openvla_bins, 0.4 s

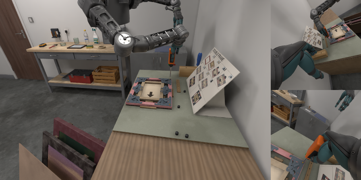R 267 -231 1022, -3 83 56, 21 -55 81, 36, tips 14 20 124, 24 71 126, 6 71 125, -10 44 56. L 358 -537 1235, 6 86 51, -12 -50 86, 80, tips 14 0 125, 23 -94 126, 6 -94 125, -10 -40 66. Base. Camera 1392, -5 -85 -52

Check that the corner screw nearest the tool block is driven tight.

130 130 129 128 129 129 55 128 128 128 128 128 128 128 128 128 128 128 128 128 128 128 128 128 128 212 128 128 128 128 128 128 128 128 128 128 128 128 128 128 128
